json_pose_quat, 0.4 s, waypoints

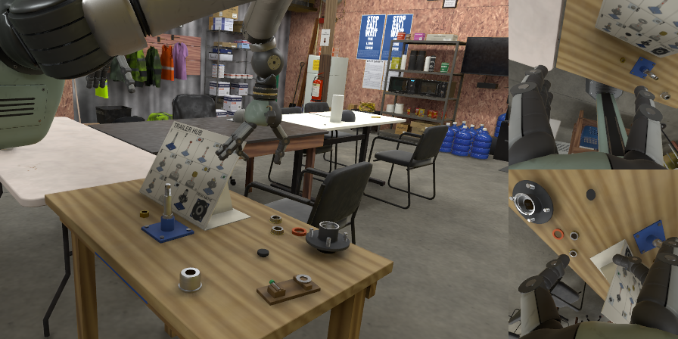R 559 -279 219, -1 0 -100, -71 71 1, 65, tips 0 -47 144, 23 100 132, 0 36 137, -23 100 132. L 521 206 356, 0 0 -100, 0 -100 0, 126, tips 0 76 145, 23 -74 147, 0 -74 147, -23 -74 147. Base. Camera -287 -749 459, 84 48 -27, 51 -86 6
{"right": {"position": [0.559, -0.279, 0.219], "rotation": [0.003, 0.382, -0.924, -0.004], "gripper": 0.065, "thumb": [0.000, -0.047, 0.144], "index": [0.023, 0.100, 0.132], "middle": [0.000, 0.036, 0.137], "ring": [-0.023, 0.100, 0.132]}, "left": {"position": [0.521, 0.206, 0.356], "rotation": [0.000, -1.000, 0.000, 0.001], "gripper": 0.126, "thumb": [0.000, 0.076, 0.145], "index": [0.023, -0.074, 0.147], "middle": [0.000, -0.074, 0.147], "ring": [-0.023, -0.074, 0.147]}, "base": [0.000, 0.000, 0.000]}

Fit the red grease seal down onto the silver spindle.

{"right": {"position": [0.615, -0.321, 0.127], "rotation": [0.000, 0.576, -0.817, -0.004], "gripper": 0.053, "thumb": [0.000, -0.037, 0.133], "index": [0.023, 0.103, 0.129], "middle": [0.000, 0.033, 0.133], "ring": [-0.023, 0.103, 0.129]}}
